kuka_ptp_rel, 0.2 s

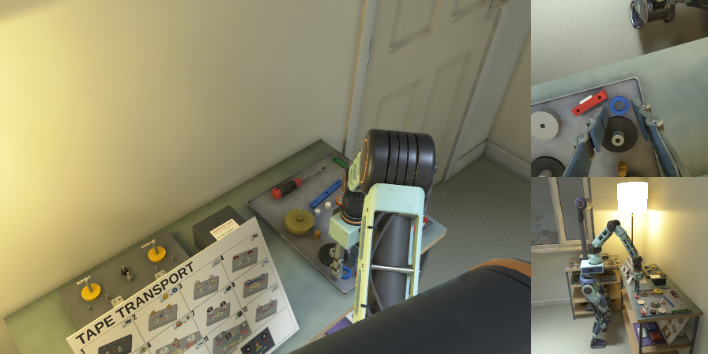R joints 49 43 3 102 -4 35 -43, 373 -365 45, 0 0 -100, 1 100 0, 44. Torso joints 374. Base. Camera -63 259 1056, 55 -46 -70, -65 -76 0

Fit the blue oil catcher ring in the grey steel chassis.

PTP_REL {A1 -0.06, A2 1.47, A3 -0.10, A4 -0.29, A5 -0.08, A6 -1.17, A7 0.04}
